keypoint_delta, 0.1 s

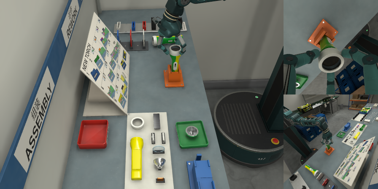R 124 699 958, 25 97 4, 95 -25 17, 56, tips 0 -36 152, 31 18 153, -32 19 153. Base. Camera 878, -2 72 70, 100 3 0

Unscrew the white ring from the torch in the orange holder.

R504499508485502506504502465t500495500i505503500m495503500 B500500500
